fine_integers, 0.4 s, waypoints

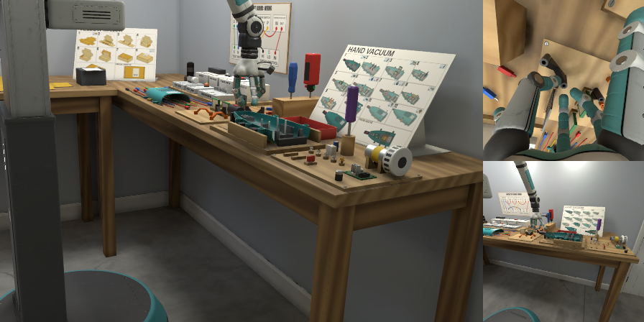R 618 3 908, 0 0 -100, -82 57 0, 24, tips 0 -20 147, 112 -36 130, 12 16 147, -11 16 147, -112 -36 130. Base. Camera -226 -1512 1179, 46 84 -27, 88 -47 4
61770,255,90761,14600,-27783,-1,2366,0,-2008,14706,11170,-3628,13027,1151,1610,14660,-1125,1608,14658,-11207,-3642,12991,0,0,0

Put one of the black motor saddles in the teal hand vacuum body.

61733,216,88965,14618,-27803,13,2393,0,-1990,14699,11397,-3702,12796,1137,1560,14705,-1121,1652,14704,-11394,-3704,12798,1,0,0
